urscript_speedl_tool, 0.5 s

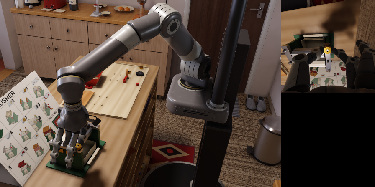R -212 737 791, -1 100 0, -40 0 -92, 18, tips 0 -24 175, 30 95 176, 0 18 177, -30 103 173. Base. Camera 877, 2 53 85, 100 -4 0

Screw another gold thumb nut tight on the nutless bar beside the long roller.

speedl(in_tool([0.000, 0.000, 0.000, 0.01, 0.01, 0.29]), a=5)
rq_move(249)
set_thumb([0.000, 0.000, 0.000])
set_index([0.000, 0.000, 0.000])
set_middle([0.000, 0.000, 0.000])
set_ring([0.000, 0.000, 0.000])
set_base([0.000, 0.000, 0.000])
